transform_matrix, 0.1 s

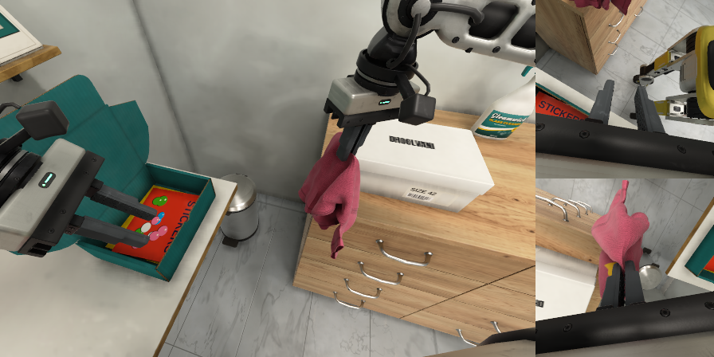R 380 -183 1078, -2 8 -100, -20 98 9, 4. L 284 134 1077, -5 -64 -77, -100 8 0, 29. Base. Head -8 50. Camera 117 -11 1348, 64 -9 -77, -14 -99 0
right matrix: -0.979 -0.203 -0.020 0.380 -0.204 0.975 0.084 -0.183 0.002 0.086 -0.996 1.078; gripper: 0.004
left matrix: -0.058 -0.997 -0.055 0.284 -0.765 0.079 -0.639 0.134 0.641 0.005 -0.767 1.077; gripper: 0.029
base: 0.000 0.000 0.000
head: -0.139 0.874

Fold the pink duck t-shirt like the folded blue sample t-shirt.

right matrix: -0.979 -0.202 -0.019 0.380 -0.203 0.976 0.083 -0.183 0.002 0.086 -0.996 1.078; gripper: 0.001
left matrix: -0.058 -0.997 -0.054 0.283 -0.765 0.080 -0.639 0.134 0.642 0.004 -0.767 1.078
base: 0.009 0.000 0.000
